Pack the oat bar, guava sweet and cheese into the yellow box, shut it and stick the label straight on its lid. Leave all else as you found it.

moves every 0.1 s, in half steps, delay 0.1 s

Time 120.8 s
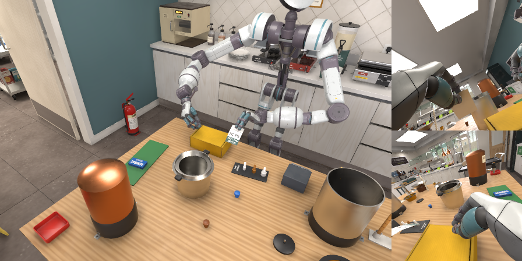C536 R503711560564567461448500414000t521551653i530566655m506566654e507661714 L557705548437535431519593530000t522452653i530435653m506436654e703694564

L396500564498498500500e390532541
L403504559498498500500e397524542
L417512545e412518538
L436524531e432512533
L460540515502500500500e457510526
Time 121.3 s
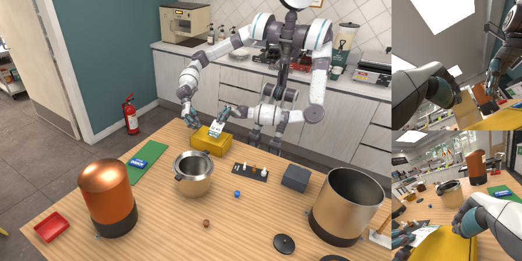C536 R503711561564567461448500414000t521551653i530566655m506566654e507661714 L531707564438533429517594529000t522452653i530435653m506436654e678700574

L479546507502500498500
L492548503504500497500
L501544504506500497500
L505536507508500497500
Rt500502499 L505530509505500495500
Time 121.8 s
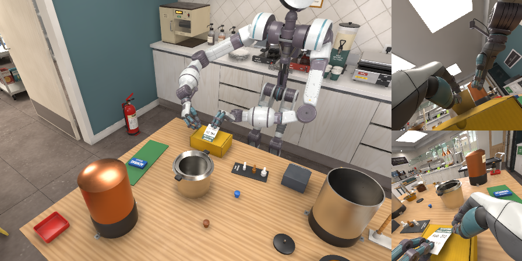C536 R503711560564567461448500414000t521551653i530566655m506566654e507661714 L528718565439536429518593532000t522452653i530435653m506436654e675703579

L505520507506502497500
L503512504
L502504502502500500500
L500502502
Rt500503499
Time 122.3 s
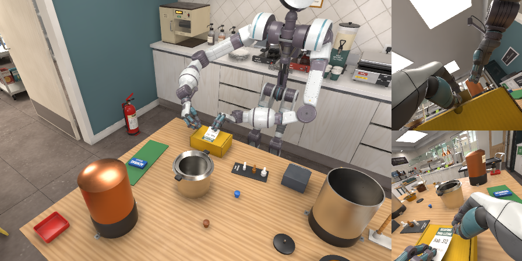C536 R503711560564567461448500414000t521550653i530566655m506566654e507661714 L529722566439540431520592535000t522452653i530435653m506436654e676704580

hold
hold
R506502497
R515504492 L500500500500502500500
R526508486500502500500e497498490
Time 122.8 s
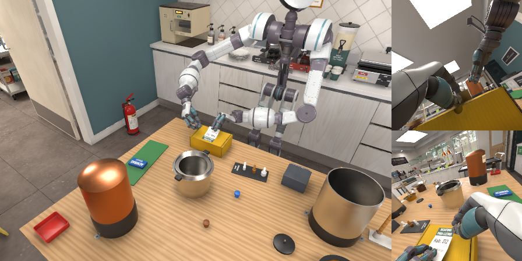C536 R504712560564567461448500414000t521551653i530566655m506566654e507661714 L529722566439540431520591535000t522452653i530435653m506436654e676704580

R536512479 L502500500500502500500
R543516476 L502500500500502500500
R547518474 L500500498500502500500
R543520476 L500498498500502500500
R534522481500502500500 Lt500493498i499505498m500504498e499494492
